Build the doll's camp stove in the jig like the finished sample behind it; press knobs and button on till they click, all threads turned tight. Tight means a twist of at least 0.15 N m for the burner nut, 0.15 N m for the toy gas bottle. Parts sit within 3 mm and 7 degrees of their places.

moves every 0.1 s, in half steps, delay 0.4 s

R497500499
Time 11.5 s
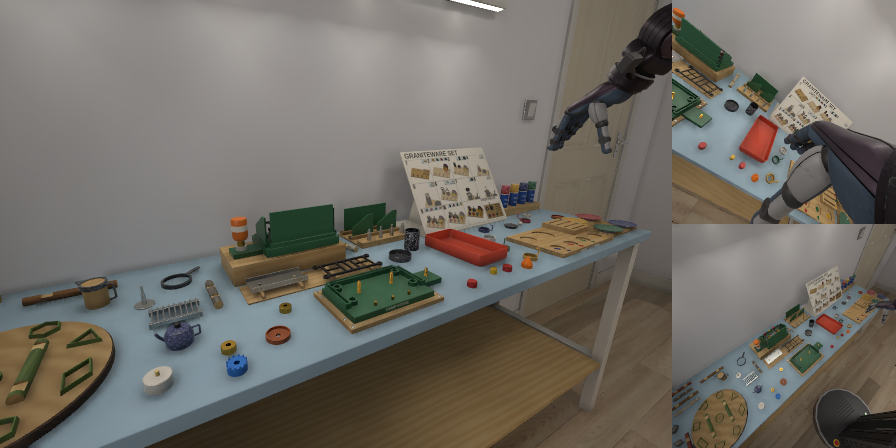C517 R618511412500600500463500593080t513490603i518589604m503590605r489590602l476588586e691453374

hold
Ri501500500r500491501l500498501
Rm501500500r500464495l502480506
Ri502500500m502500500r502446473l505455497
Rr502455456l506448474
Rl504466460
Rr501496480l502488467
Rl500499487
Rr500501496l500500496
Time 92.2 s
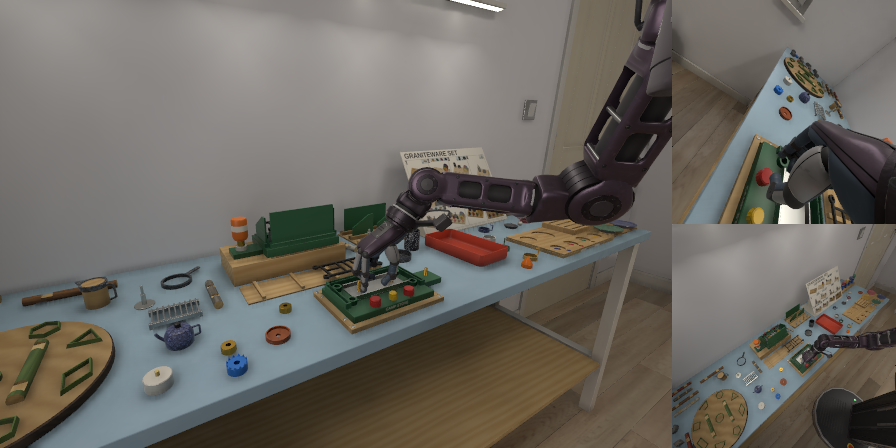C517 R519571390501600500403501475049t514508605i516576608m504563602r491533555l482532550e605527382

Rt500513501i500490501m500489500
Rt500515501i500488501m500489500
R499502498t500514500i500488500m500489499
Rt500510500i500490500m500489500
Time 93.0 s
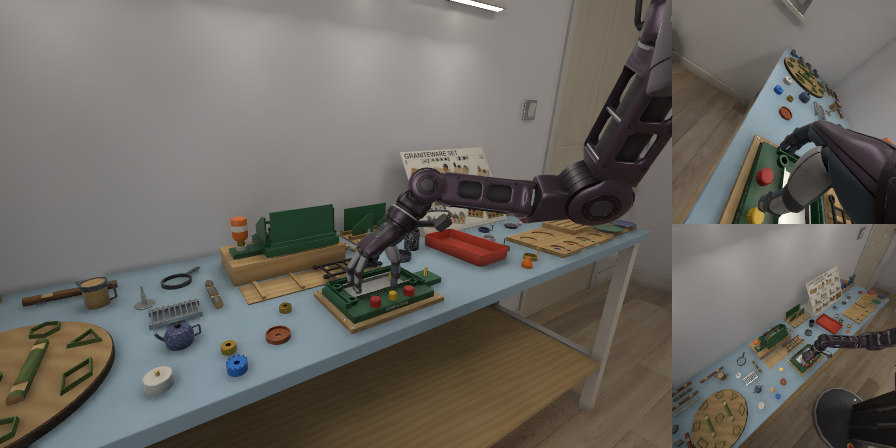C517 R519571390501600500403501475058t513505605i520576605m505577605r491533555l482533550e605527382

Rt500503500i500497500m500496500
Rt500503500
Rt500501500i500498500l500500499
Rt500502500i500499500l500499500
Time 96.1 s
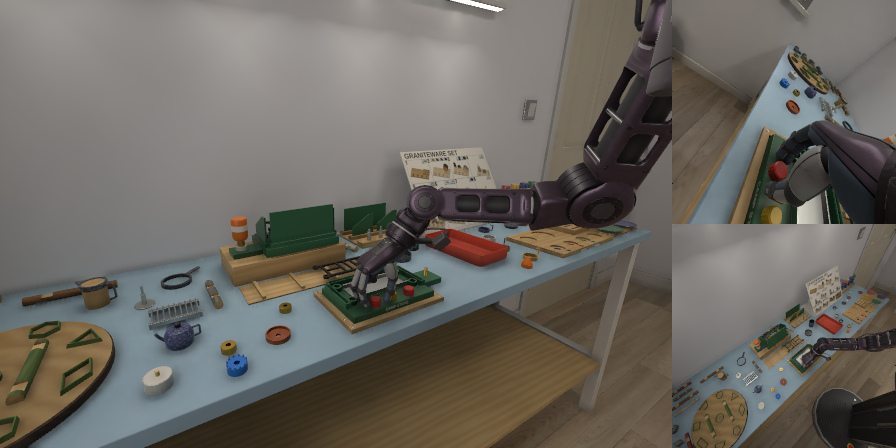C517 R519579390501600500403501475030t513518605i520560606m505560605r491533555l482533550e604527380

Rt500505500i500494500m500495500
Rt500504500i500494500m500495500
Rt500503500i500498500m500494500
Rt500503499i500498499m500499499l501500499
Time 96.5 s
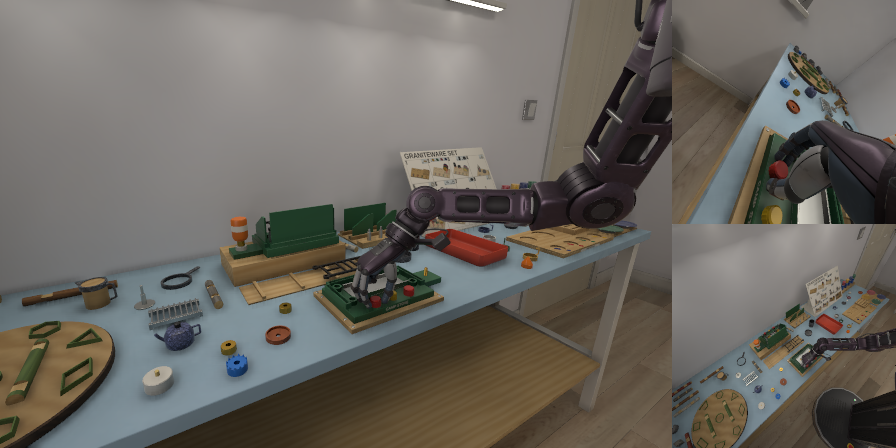C517 R519580390501600500403501475020t513522605i520555606m505556605r491533555l482533550e604527380

Rr500501499
Rl500500498
R501496497r500501498
R501494497
R499492498
hold
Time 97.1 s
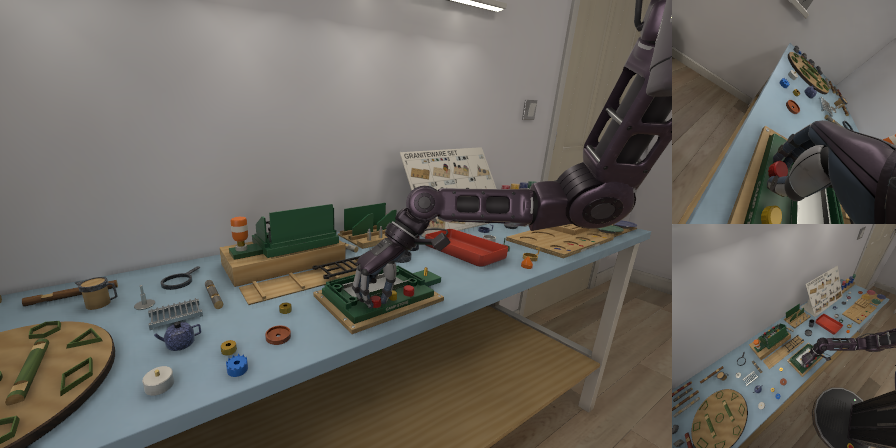C517 R519580390501600500403501475016t513524605i520553606m505554605r492534555l482533549e604527380

R499494498
hold
hold
hold
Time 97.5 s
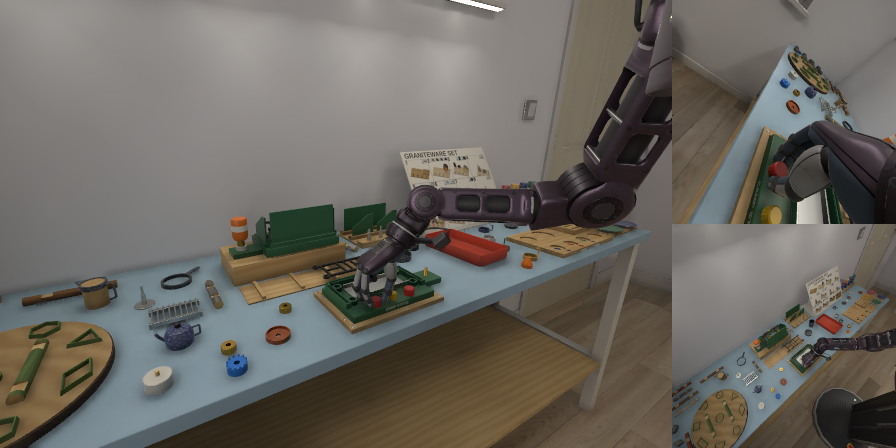C517 R519579390501600500403501475016t513524605i520553606m505554605r492534553l482533548e604527380

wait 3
Rt500501500
Rt500501500i500499500m500499500
Rt500498500i500502500m500502500
Rt500496500i500504500m500504500
Rt500495500i500508500m500506500
Ri500506500m500503500r500500501l500500501
Rt500498500i500503500
Rr500500502
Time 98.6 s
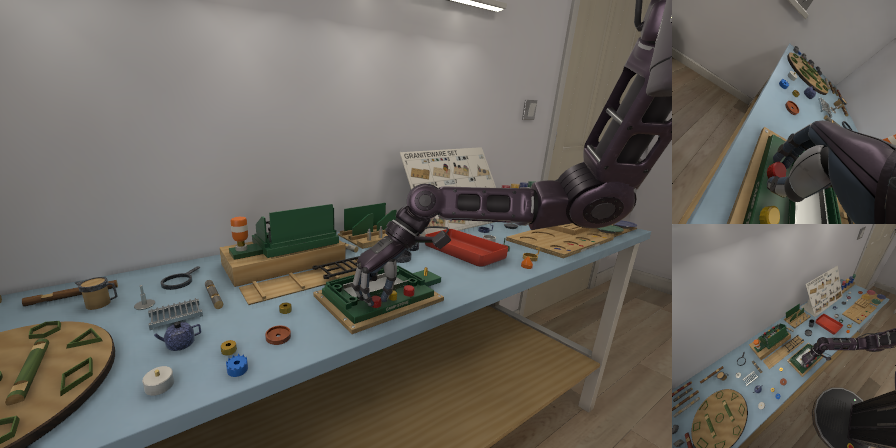C517 R519578390501600500403501475020t512522605i520554606m505556605r492534553l482533548e604527381

R500496500l501500501
R503486501
R513478505t500502500i500498500m500499500
R534480518
R550488527m500499500
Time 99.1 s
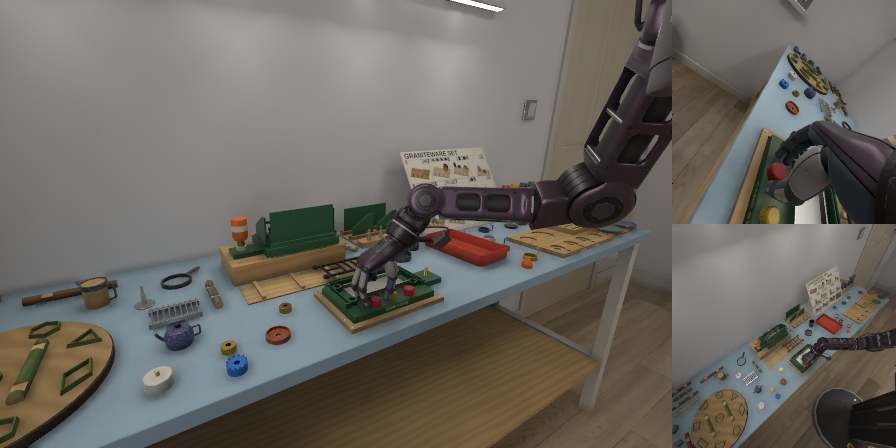C517 R519578390501600500403501475027t512519605i520560606m505559606r492534554l481533549e604527381

R546506525
R530520516
R512526507
R503520501
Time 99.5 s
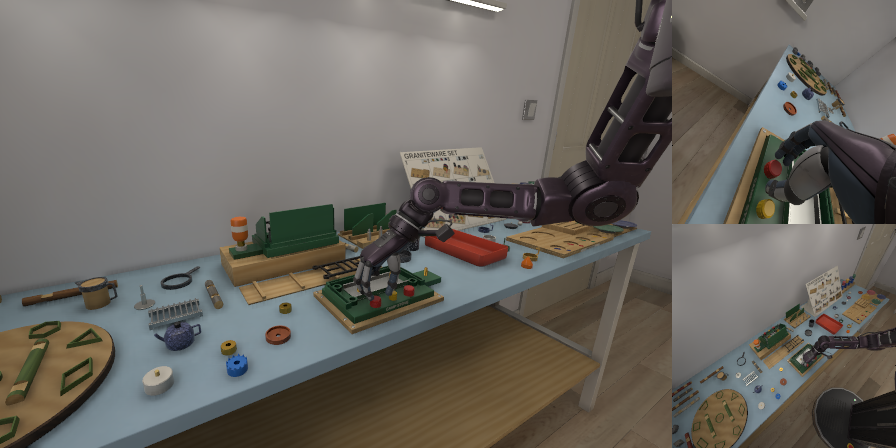C517 R522575391501600500403501475025t512520605i520558606m505558605r492534555l482533550e607527382

R499512498
hold
hold
Rt500506500i500493500m500495500
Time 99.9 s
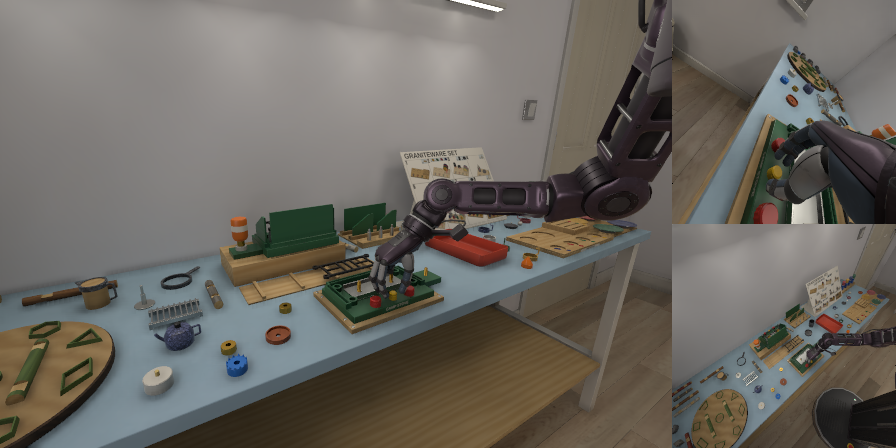C517 R528578395501600500403501475024t513521605i520558606m505558605r492534555l482533550e612525384

hold
Ri499493500m500494500
Rt500506500i499493500m500494500
Rt500505500i500493500m500494500
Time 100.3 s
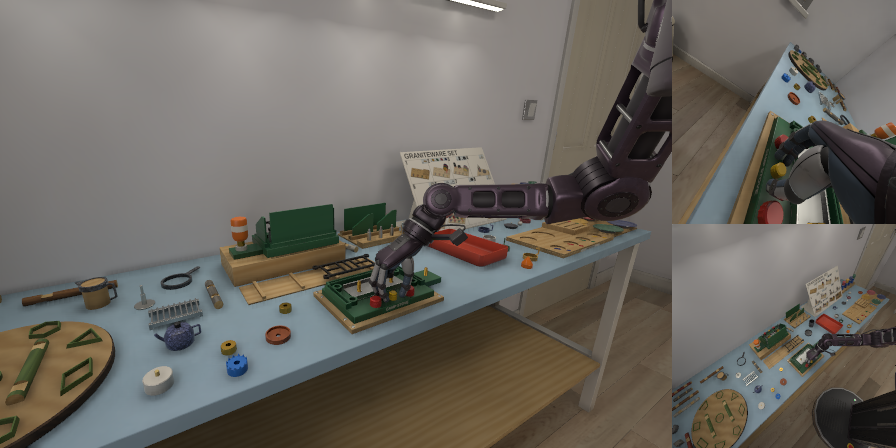C517 R528579395501600500403501475024t513521605i520557606m505558605r492534555l482533550e612525383

Rt500501499i500498499m500494499
Rt501504499i499496499m500498499
Ri499497498r500500499l500500499
Rm500500499
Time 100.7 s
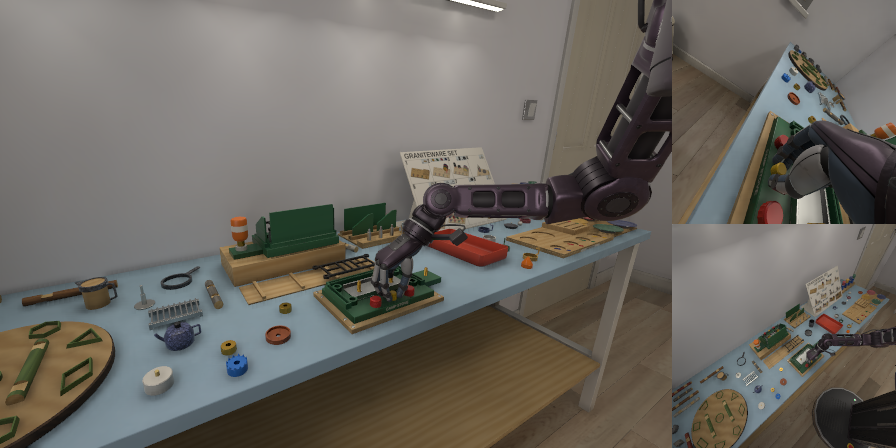C517 R528579395501600500403501475011t512527605i520550606m505551606r492534555l482533550e612525383

R499496498t500505499r500500498
R499494498
R499494498
R500494500
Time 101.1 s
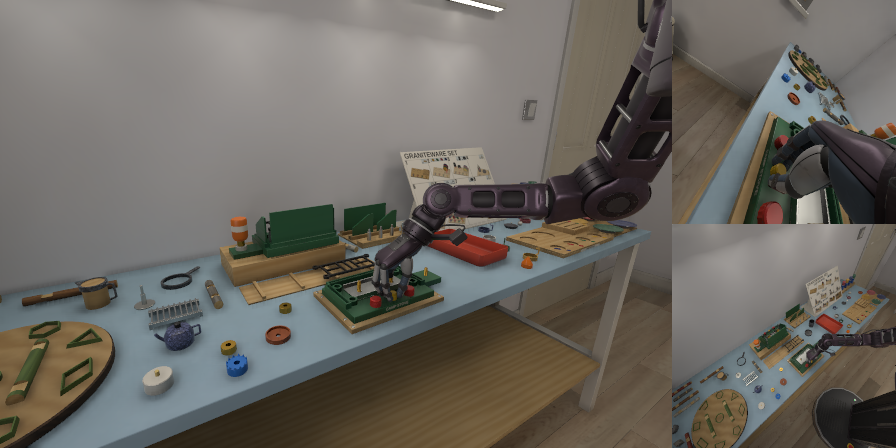C517 R528579395501600500403501475010t513526605i520548606m505550606r492534555l482533549e612525383

hold
hold
hold
R499500498
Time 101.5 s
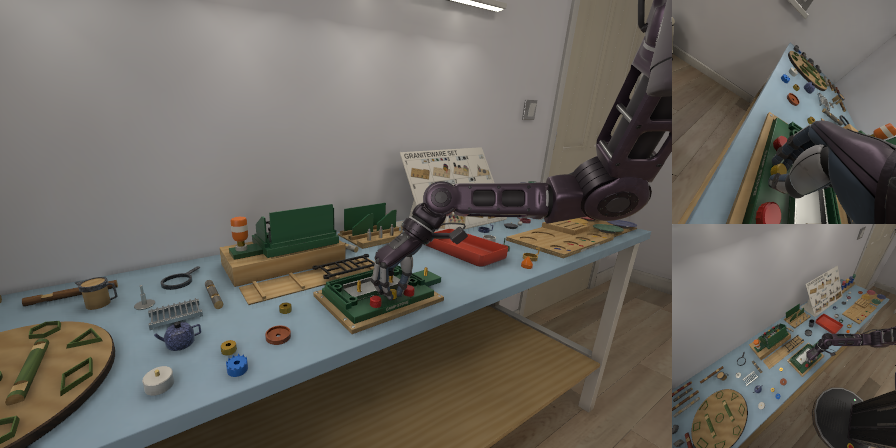C517 R528578395501600500403501475010t512527605i520548606m505551606r492534553l482533549e612525384

hold
hold
hold
R499502498
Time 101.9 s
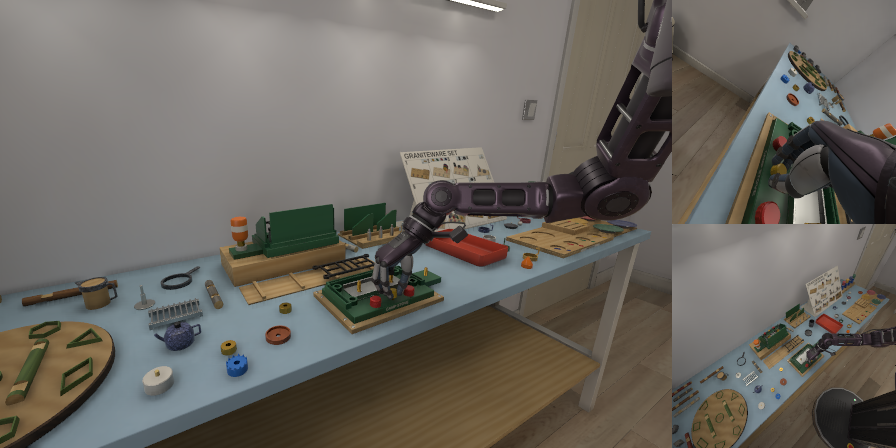C517 R528578395501600500403501475010t512527605i520548606m505551606r492534553l482533549e612525384

R499504498
R499506498
hold
R499502498
hold
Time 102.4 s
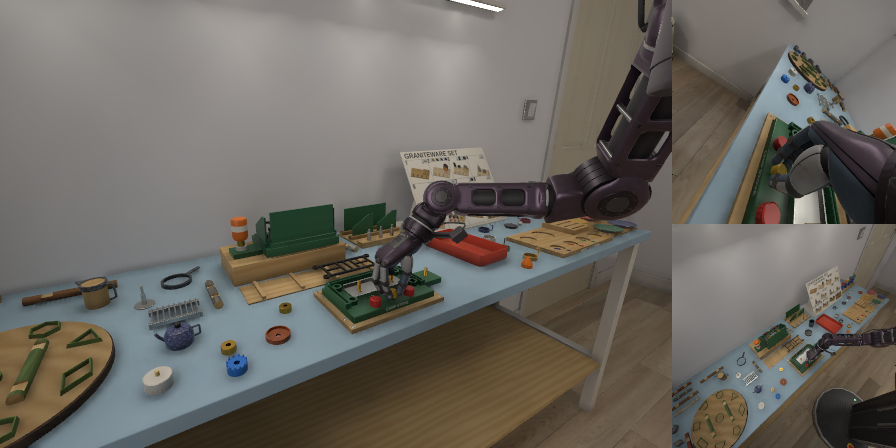C517 R528579395501600500403501475010t512527605i520548606m505551606r492534553l482533549e612525384

hold
Rt501502500i500499500
Rt500499500i500499500m500499500
Rt500498500i500502500m500502500
Rt500496500i500504500m500505500
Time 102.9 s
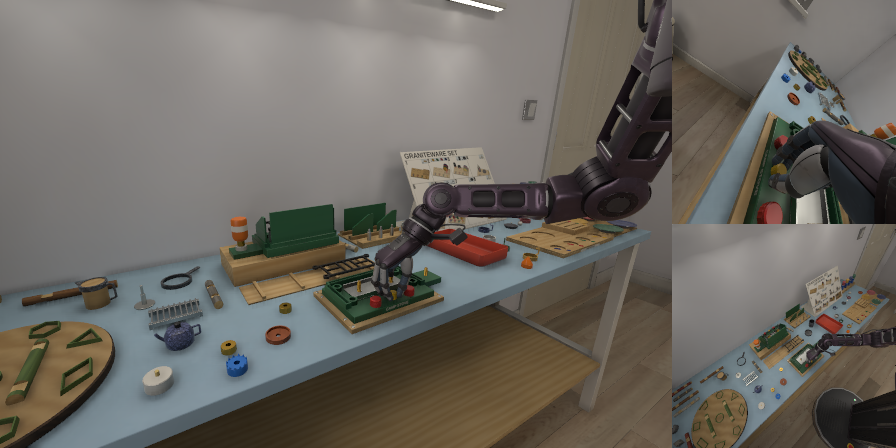C517 R528579395501600500403501475010t512527605i520548606m505551605r492534553l482533549e612525384

Rt500494500i500509500m500507500r500500501
Rt500497500i500507500m500504500l500500501
hold
Rt501501499i499501499r500500501
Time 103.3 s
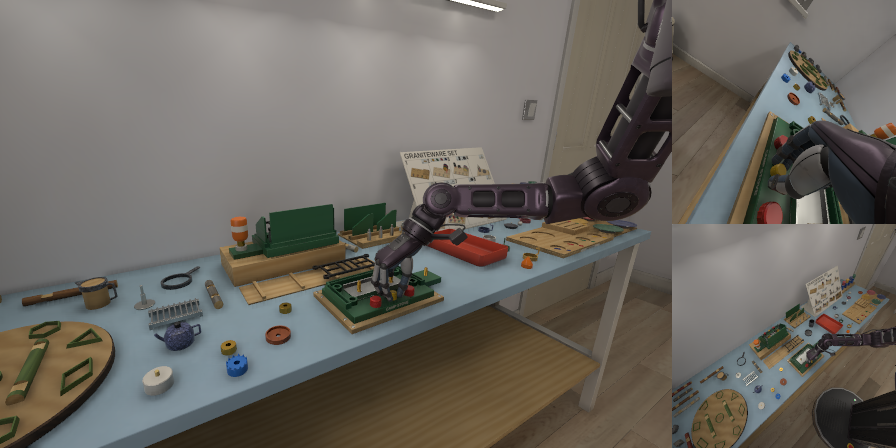C517 R528579395501600500403501475012t512525605i521549606m505551606r492534553l482533549e612525383

hold
hold
R502494499
R503484501
R516476509t500496500i500504501m500504500
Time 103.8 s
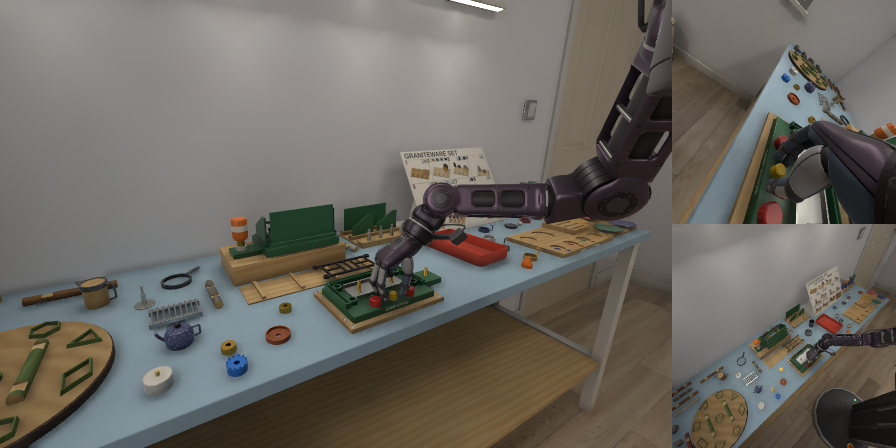C517 R528579395501600500403501475022t512522605i520556605m505556606r492534555l482533550e612525383

R538476520
R550490527
R544508526i500501500
R527522515
R512526507
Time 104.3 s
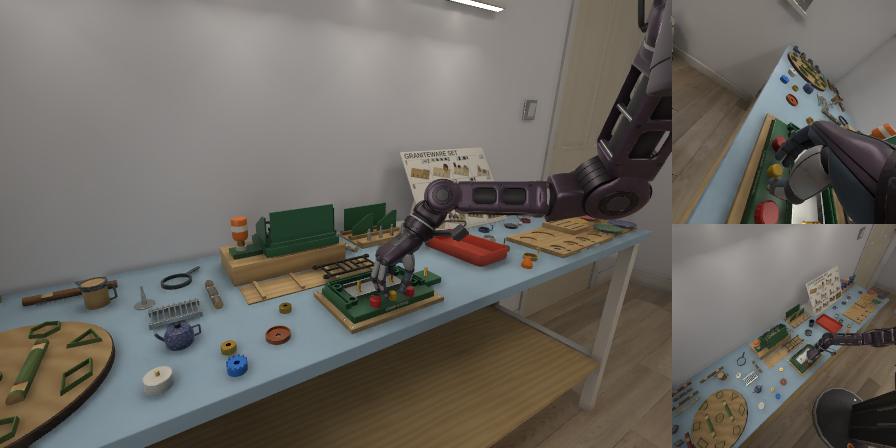C517 R529577396501600500403501475023t513521604i520557605m505557606r492534555l482533550e613525384

R503520501
hold
hold
hold
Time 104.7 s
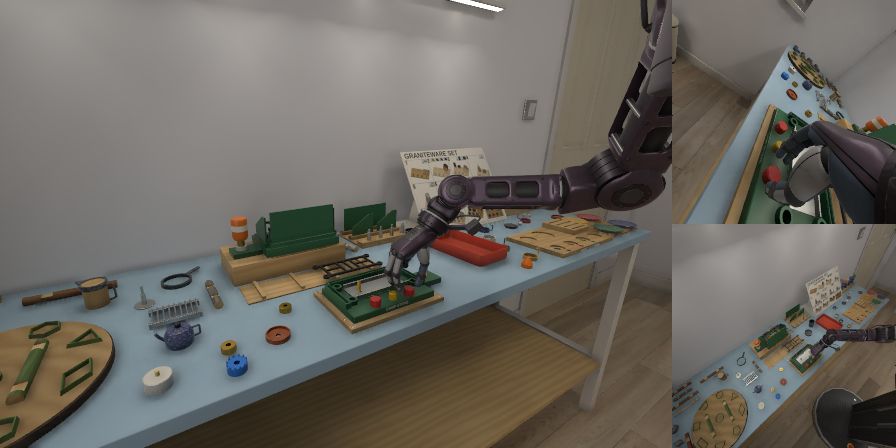C517 R537578401501600500403501475029t513518604i520560606m505560606r492534555l482533550e620522387

Rt500505500i500494500m500494500
hold
Rt500505500i500494500m500494500
Rt500504500i500493500m500494500
Rt500504500i500493499m500494499
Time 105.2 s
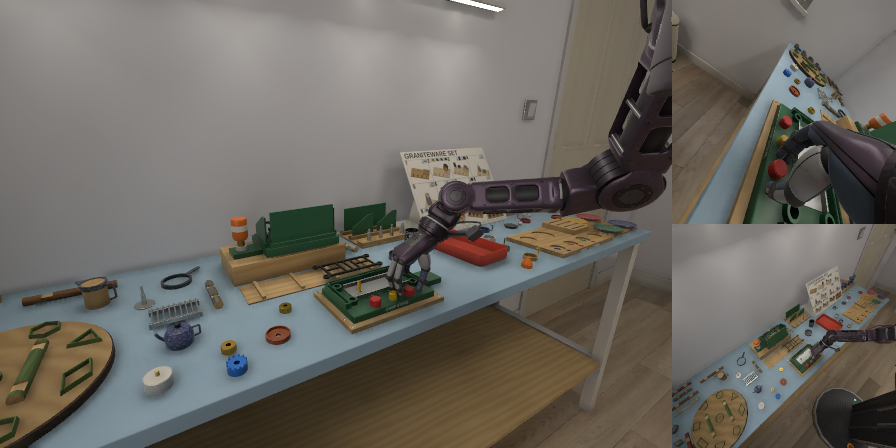C517 R538580401501600500403501475029t513518604i520560606m505560606r492534555l482533550e620522386

Rt500504500i500499499m500499499
Rt500501500i500497499m500498499
Rr500500499l500500499
Rt500501499
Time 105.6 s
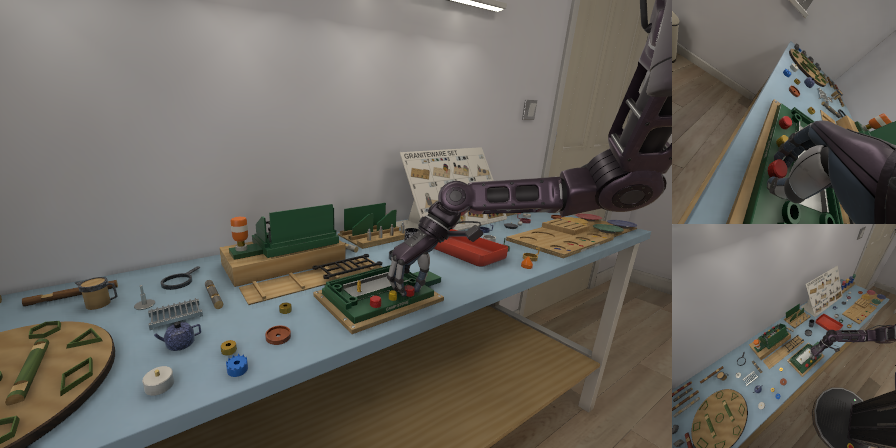C517 R538580401501600500403501475017t513524605i520553606m505554606r492534555l482533550e620522386

R499496498i499497499
R499494498t500502499r500500499
hold
R500494500l501500499
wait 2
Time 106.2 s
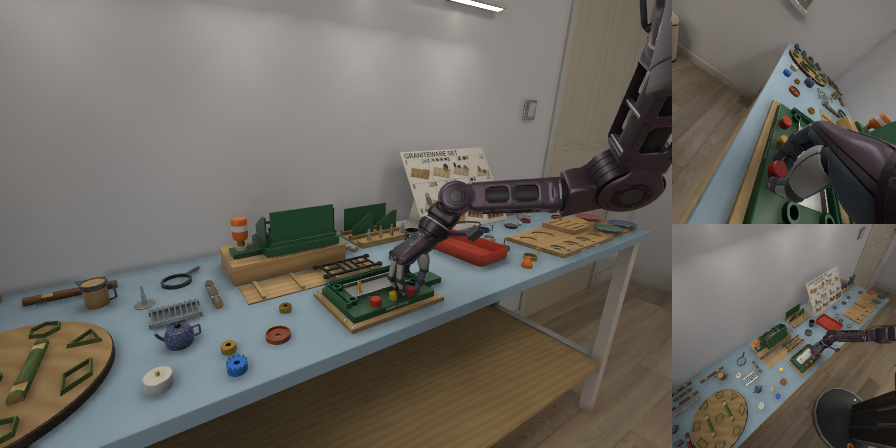C517 R537579401501600500403501475017t513523604i520553606m505553606r492534554l482533549e620522386

R499496498
hold
hold
hold
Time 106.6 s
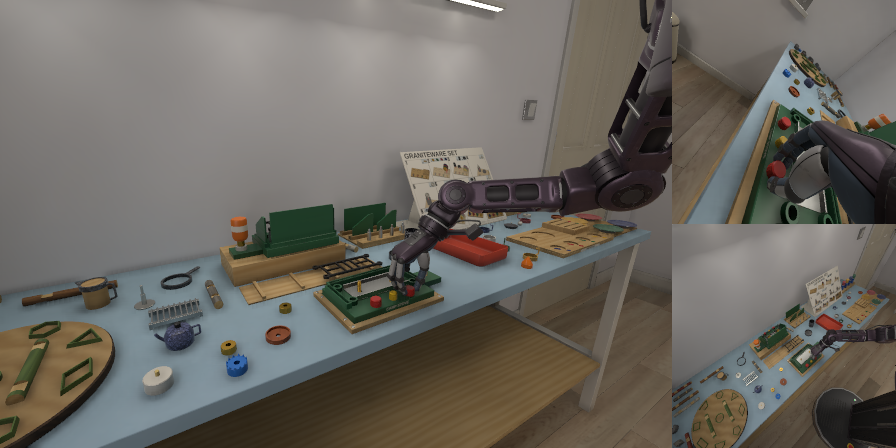C517 R537579401501600500403501475017t513524604i520553606m505553606r492534553l482533548e620522387

hold
Rt500501500i500499500m500499500
Rt500501500i500501500m500501500
Rt500498500i500502500m500502500
Rt500496500i500504500m500505500
Rt500495500i500504500
Rt500498500i500505500m500505500r500500501l500500501
hold
Rm500501499r500500502
R499494498i500500499l500500501e501502494
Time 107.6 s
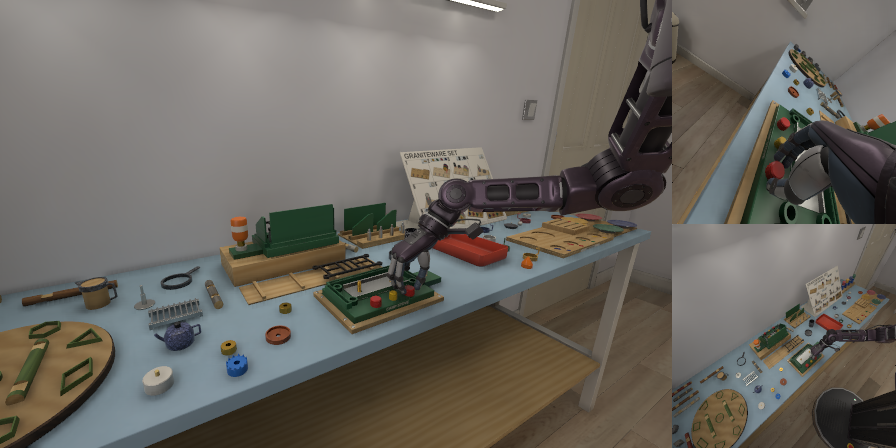C517 R537578401501600500403501475022t513521604i520556606m505556606r492534553l482533548e620522387

R498484497499500503500
R490472492498500511500
R480464485494500523500
R469466480490500536500
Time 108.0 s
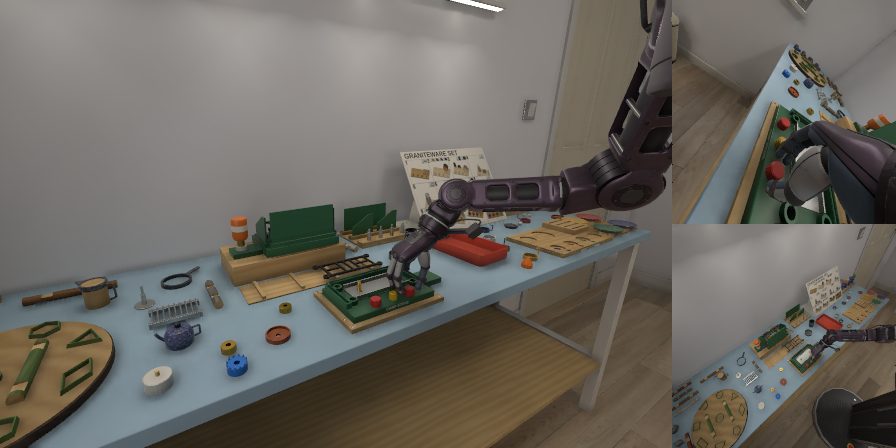C517 R537578401501600500403501475027t513520604i520560606m505559605r492534555l482533549e620522386

R461478475488500542500
R467494479490500538500
R477504487494500526500
R488508493497500514500
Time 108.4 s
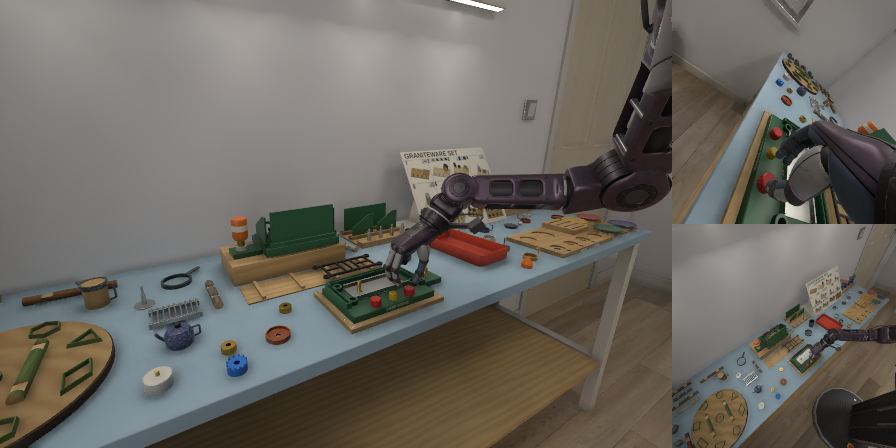C517 R535573399491600498404491475026t513520604i520559605m505559605r492534555l482533550e621522386

hold
hold
hold
hold
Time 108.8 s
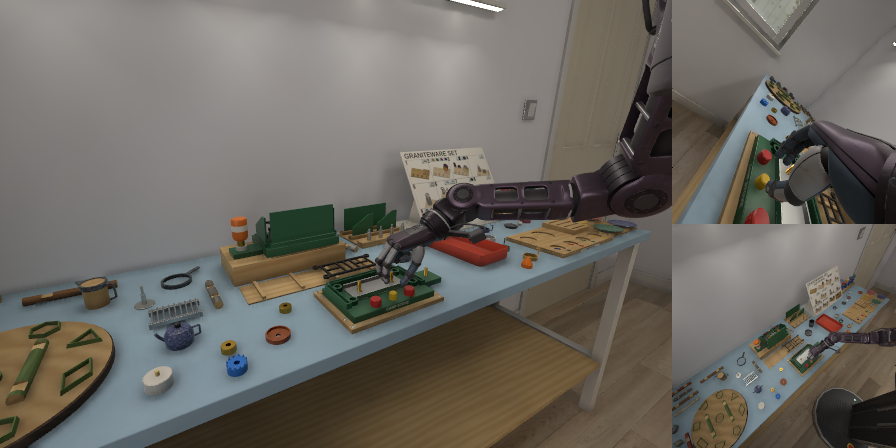C517 R529572396470595492408469476026t513520604i520559605m505559605r492534555l482533550e622524382

Rt513504500i501510501m500504501r500499501
Rt534521493i501526499m500519503r500498512l501498504
Rt543538481i502546489m499548497r497520539l497505524
Rt531551467i501549478m499560483r493563541l490534537
Rt503552461i501535479m498546481r494588513l481564522
Rt491534474m499525483r496571489l485564500
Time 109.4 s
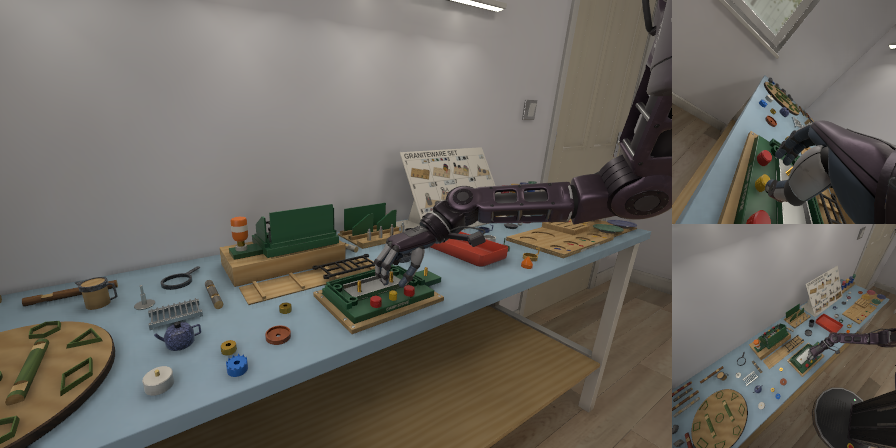C517 R529572396469595492408468476027t515520605i520561605m505560605r492534556l482533550e622524381

Rt494515487i500503497m499505496r500526488l495540487
Rt498501500i497490509m500494505r500503497l500509493
Rt498487508i492466521m499463517r501483510l501497502
Rt489476512i493440522m500426502r503443509l506467512
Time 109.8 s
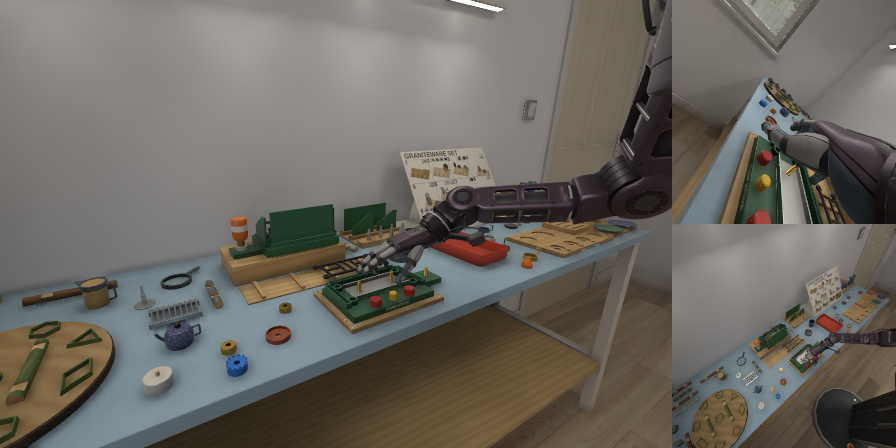C517 R529572396469595492408468476034t559569576i522614588m504618595r486587602l470560588e622524381

Rt478466507i495433511m501422471r506422481l513440495
Rt472465496i499454501m502448461r505437460l514441473
Rt479475494i500479497r504472462l505464466
Rt487485496i500496499
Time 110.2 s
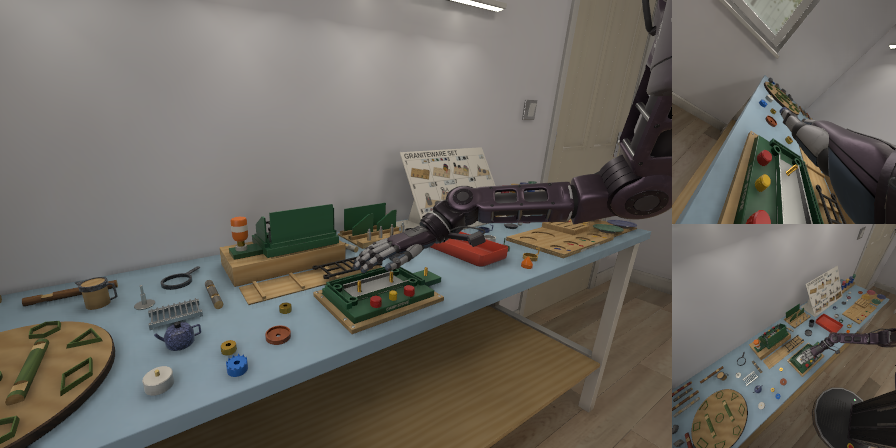C517 R529572396469595492408468476016t551582567i519607594m504615598r486612590l466597577e622524381

Rt494494497i500499500m500499495r500499494l503500493
Rm500500496r500500496l502500496
R501504502t498499498m500500496l501501497
R504508502
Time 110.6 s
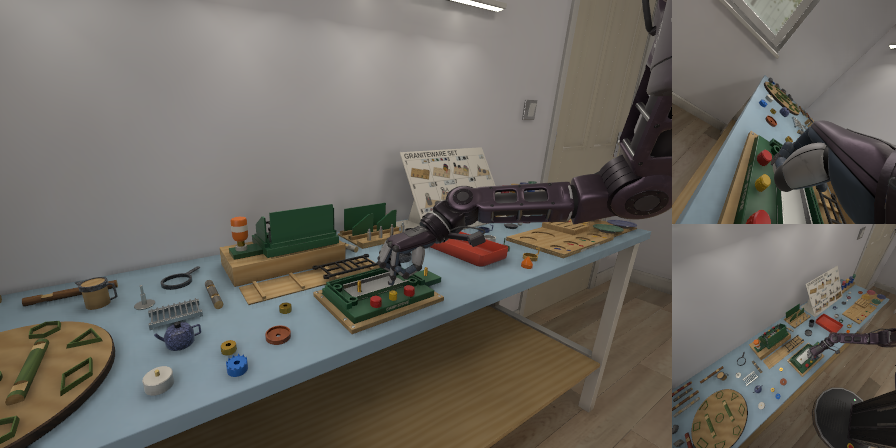C517 R529572396469595492408468476000t524542571i514541605m505537568r492534561l479532557e622524381

R502510503t499499499r500500499
R500510500
R499510498
R499514498
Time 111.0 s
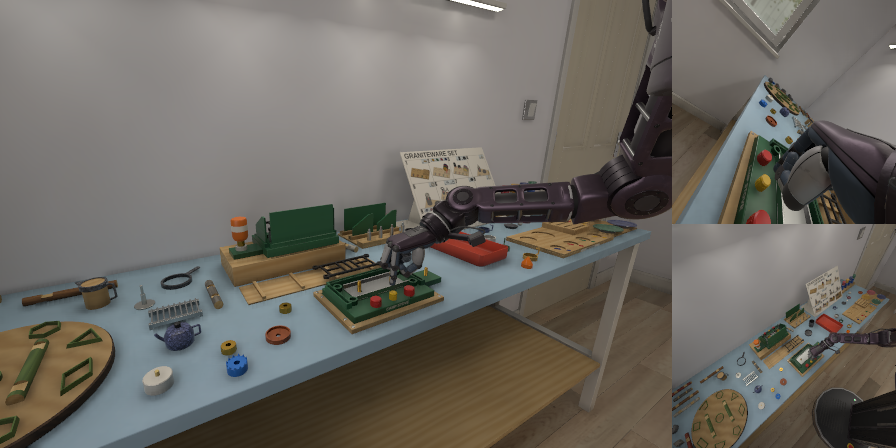C517 R529572396469595492408468476000t519538569i514541605m505536563r492534556l481532551e622524381

R501524497
R502532499
R504532499
R506534501
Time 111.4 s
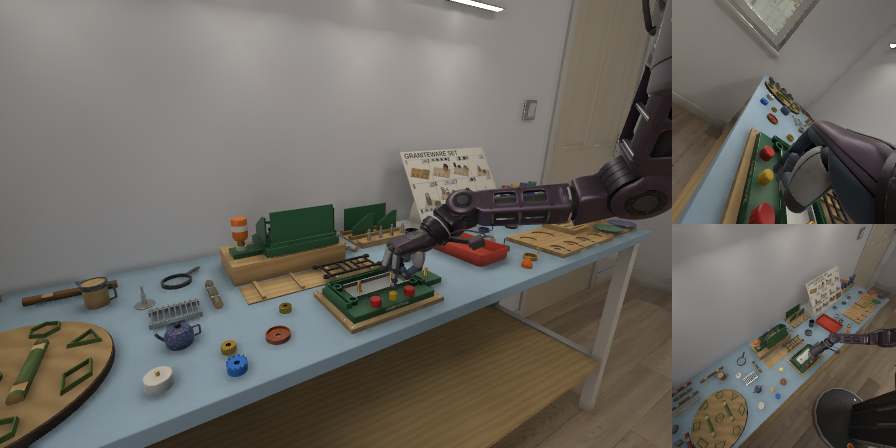C517 R529575396469595492408468476000t518537568i514541605m505536562r492534556l481533550e621524381

R501534502i500498499
R494534502
R494534499i501495498
R497538495i501497499
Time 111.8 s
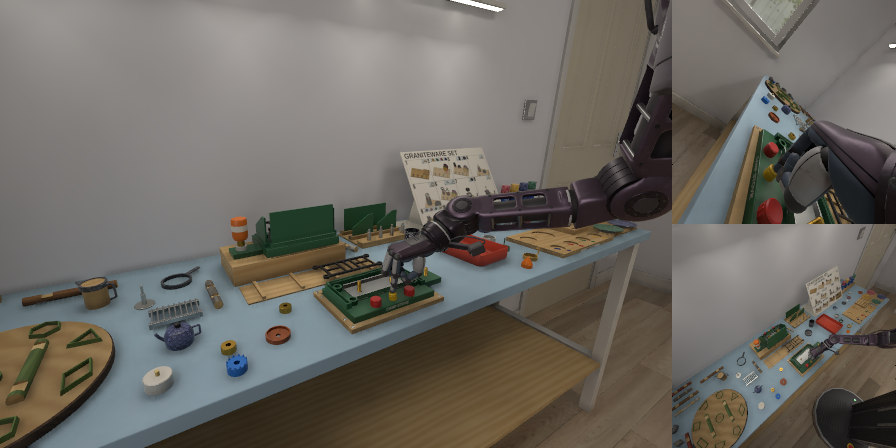C517 R529577396467594492409466476000t518537568i514542605m505536562r492534556l481533550e620525380

R502550496i501496499
R504564499
R495504503500500500500i501494498
Ri500496499
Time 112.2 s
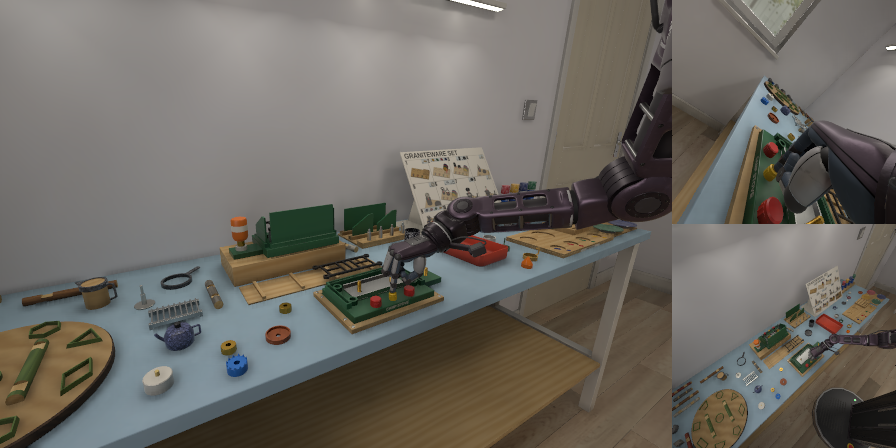C517 R529577396466594491409465476000t518537568i514542605m505536562r492534556l481533550e620525380

hold
Ri500497499
hold
Ri500498499
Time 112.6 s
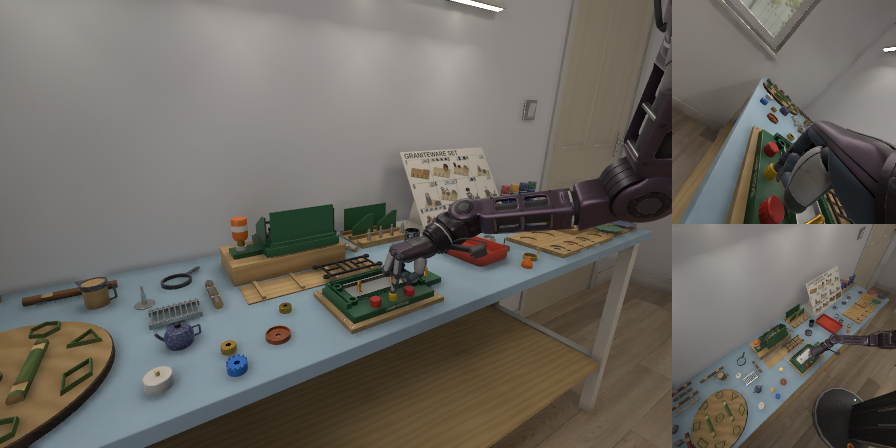C517 R530577396465593491410464476000t518537568i514544606m505536562r492534556l481533550e620525380

R501504497
R499502498i500499500
R499500498i500498499
R504490495499500496500
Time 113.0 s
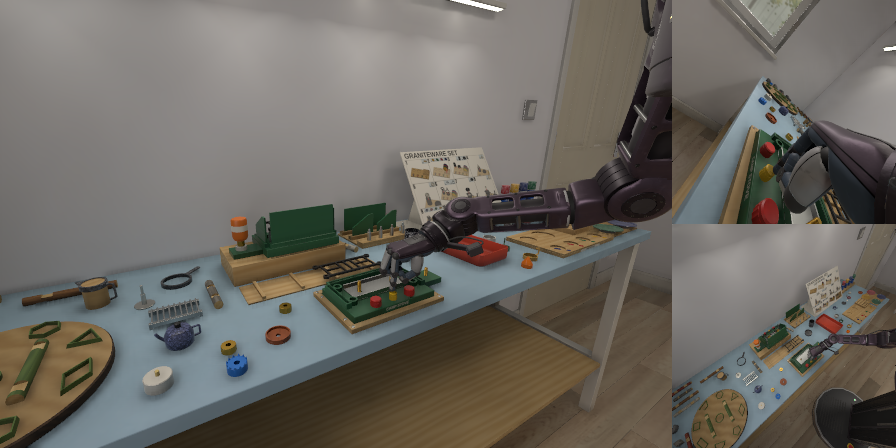C517 R528577397465593491410464477000t518537568i515539604m505536562r492534556l481533550e620525380

R508482494502500492500i500499500
R508482494i499503501
Ri499504501
Ri500501500
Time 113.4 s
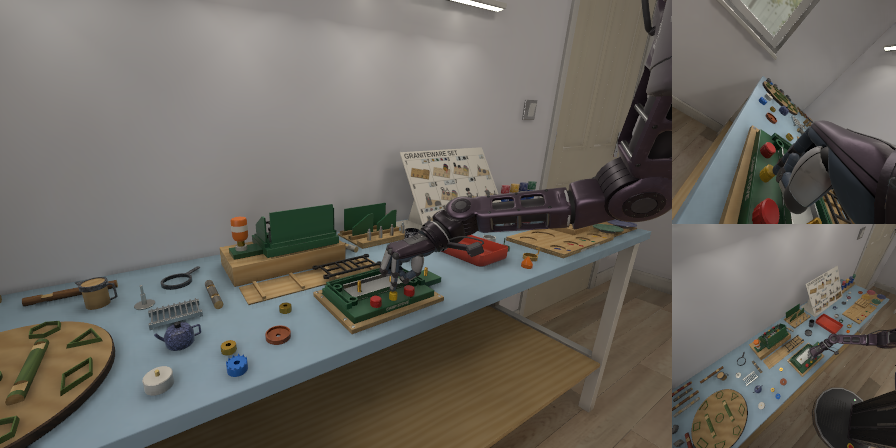C517 R528576397466594491409465477000t518537568i515538604m505536562r492534556l481533550e620525381

Ri500501500
hold
Ri499504501
hold
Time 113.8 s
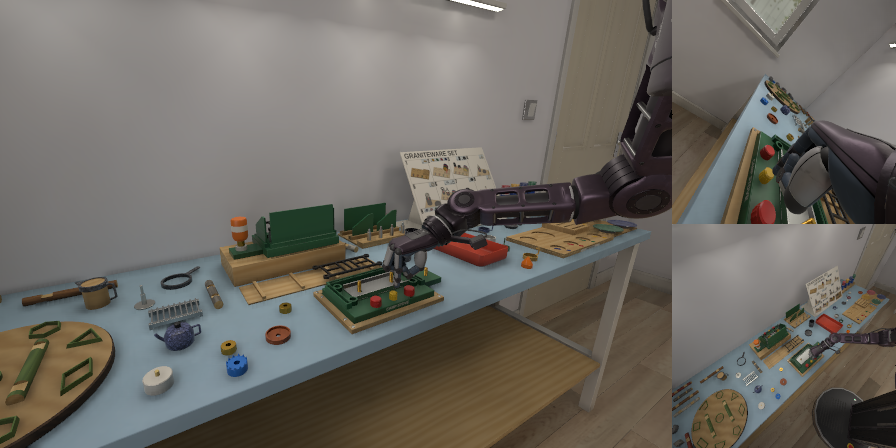C517 R530574396469595492408468476000t518537568i515537604m505536562r492534556l481533550e622524382

hold
R497498499i500501501
R497498499501498497500
R496496498500498490500
R494494495504498481500i500501501
R490490492507500468500
R487488495512500460500
R488488496512502460500
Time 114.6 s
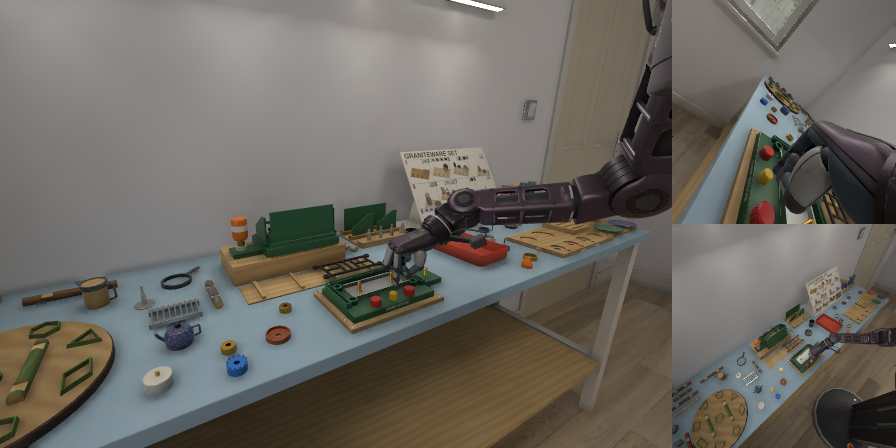C517 R530574396469595492408468476000t518537568i515539604m505536562r492534556l481533550e622524382

R491490497507502468500
R496494498505500482500
hold
hold
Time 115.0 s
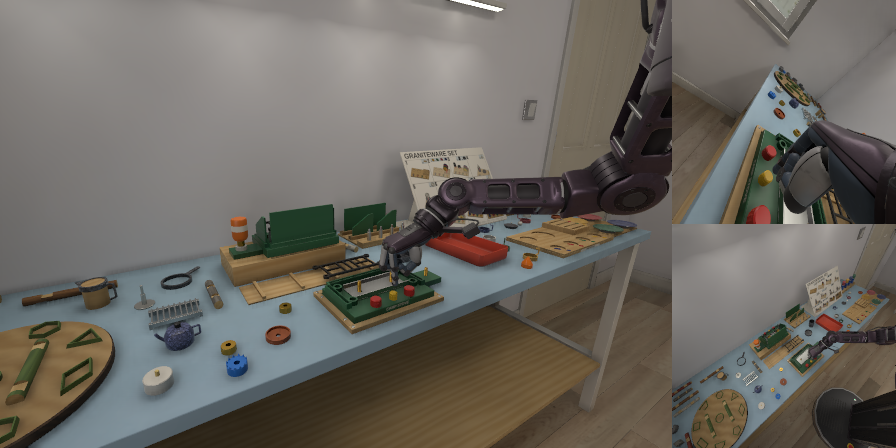C517 R529572396486599496404486475000t518537568i515539604m505536562r492534556l481533550e618523385

R499500498500500500500
hold
Rt500500502i499504502m500500501
Rt499499514i499516504m500501510
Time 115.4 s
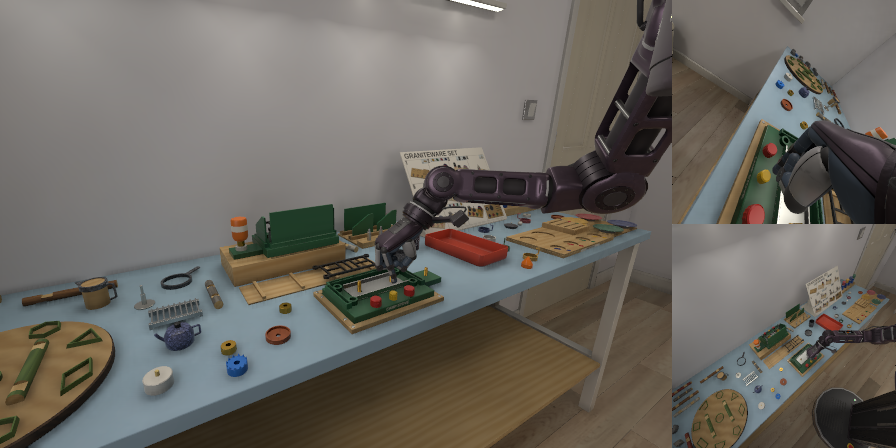C517 R528571396501600500403501475000t518537568i515539604m505536562r492534556l481533550e613523387

Rt497485531i500531504m499509527
Rt495461534i503537501m499534539l501500500
Rt496457523i505532498m500550532
Ri505523496m501541516
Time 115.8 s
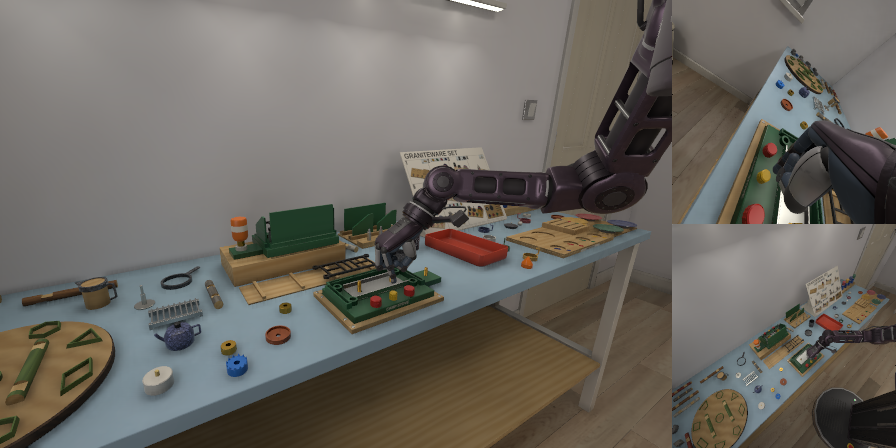C517 R528571396501600500403501475000t518537571i514543606m505536565r492534556l481533550e613523387

Rt499483499m501525503
Rt500493498m501510500
hold
Rt500511501i500490501m500489500
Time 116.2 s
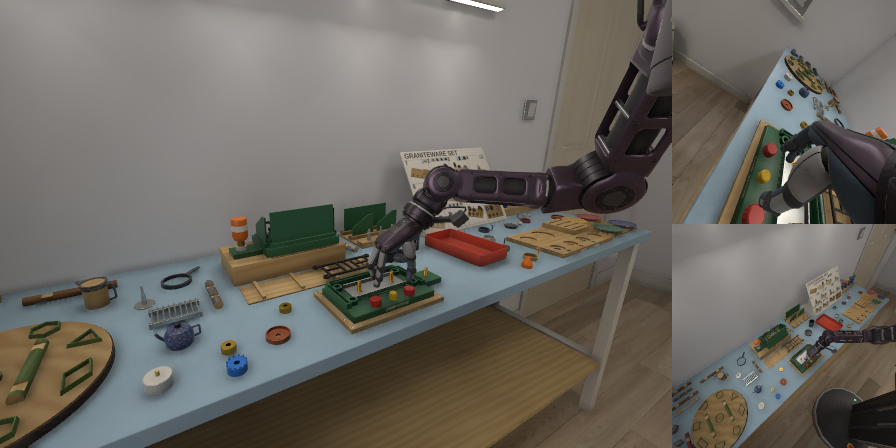C517 R528571396501600500403501475072t513496605i518582606m504580606r492534556l482533550e613523387

Rt500516501i500488501m500489500
Ri500488500m500489499
Rt500511500i500490500m500489500
Rt500512500i500489500m500488500
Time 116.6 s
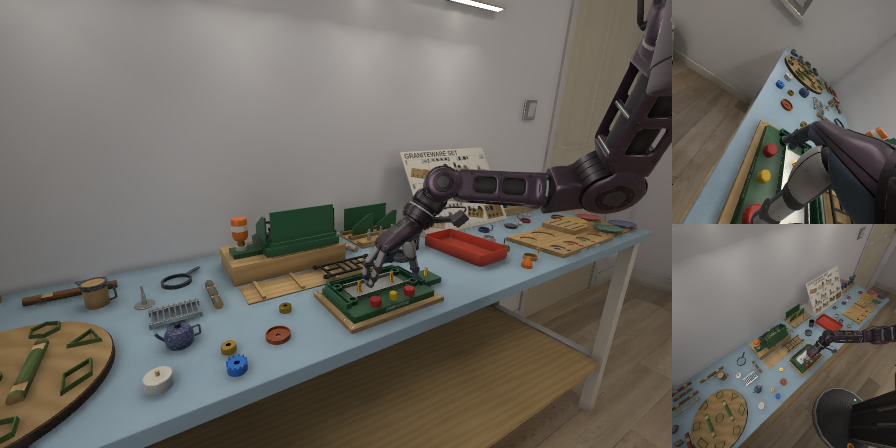C517 R528571396501600500403501475080t513492604i520587605m505587606r492534556l482533550e613523387

Rt500514500i500488500m500488500
Rt500512500i500489500m500488500
Rt500500499i500499500m500499500
Rt500500499i500499500m500498500r500500499l500500499
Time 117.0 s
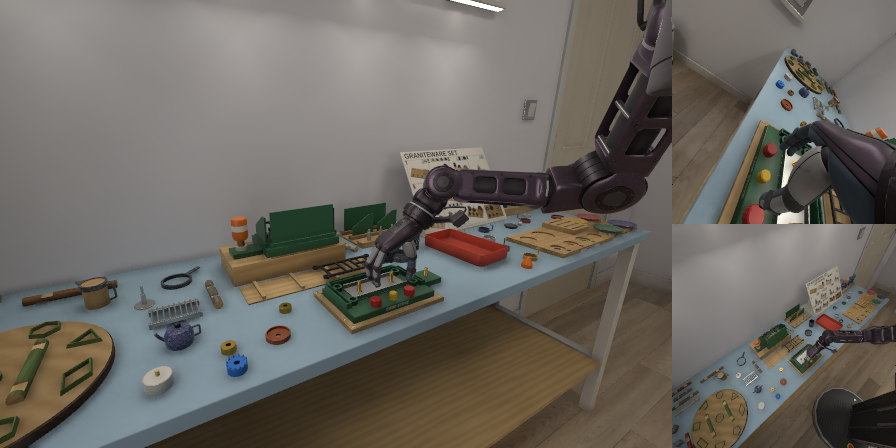C517 R528571396501600500403501475053t513508605i519573606m505573605r492534556l482533550e613523387

Rt500499500i500499500m500499500r499500500
Rt500503500i500496499m500496499r500500499
Rl500500499
Rr500500499
